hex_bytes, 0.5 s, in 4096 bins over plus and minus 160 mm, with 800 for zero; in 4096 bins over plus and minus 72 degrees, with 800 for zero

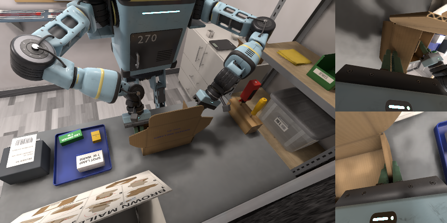R -43 637 369, 18 85 -50, -94 1 -34, 9. L 180 564 460, -45 86 -23, -83 -50 -26, 6. Base. Camera 673, 9 76 64, 99 -12 0

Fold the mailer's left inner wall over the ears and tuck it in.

800800800800800800FFF7F76AF8687427FD7FB5C6800800800
